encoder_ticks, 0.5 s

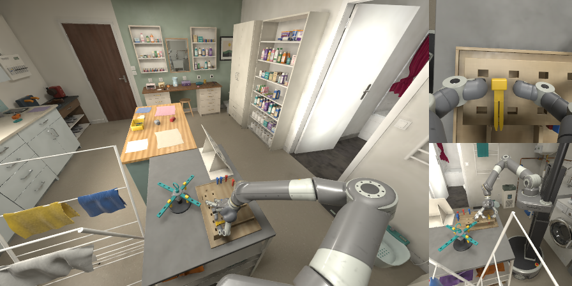R joints 48 71 72 131 126 -50 -125, 398 208 936, -15 41 -90, 90 43 5, 30, tips 0 -28 158, 30 124 158, 0 26 160, -30 128 153. Torso joints 852. Base. Camera 27 169 1737, 80 12 -58, 14 -99 0
2589,2853,2869,3539,3480,1476,626,30,0,-28,158,30,124,158,0,26,160,-30,128,153,852,0,0,2048

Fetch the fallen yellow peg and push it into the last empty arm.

2539,2789,2858,3553,3448,1481,702,31,0,-28,158,30,126,156,0,26,160,-30,125,156,852,0,0,2048
